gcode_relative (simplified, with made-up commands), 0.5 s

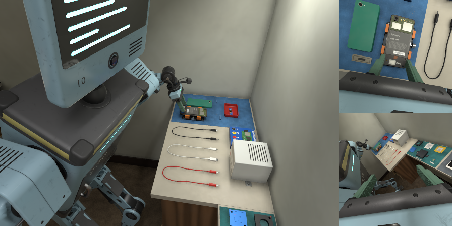R 368 -300 1139, 14 85 -51, 89 -34 -31, 110. L 210 550 854, 40 8 -91, 18 -98 -1, 55. Base. Camera 485 -392 1567, -28 74 -61, 94 35 0

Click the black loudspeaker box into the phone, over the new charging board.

T2 G91 G1 X-1.1 Y-0.6 Z-12.6 A-0.5 B-0.2 C1.0 S41.8
